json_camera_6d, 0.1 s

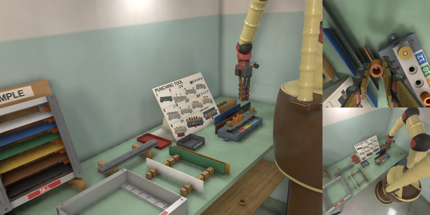R 464 -64 1660, 7 94 33, 35 29 -89, 23. Base. Camera 1483, -7 -94 -33
{"arm": {"position": [0.464, -0.064, 1.660], "rotation": [0.934, -0.175, 0.312, 0.352, 0.288, -0.891], "gripper": 0.023}, "base": [0.000, 0.000, 0.000]}

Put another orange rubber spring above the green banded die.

{"arm": {"position": [0.451, -0.045, 1.609], "rotation": [0.850, -0.220, 0.478, 0.522, 0.242, -0.818], "gripper": 0.021}, "base": [0.000, 0.000, 0.000]}
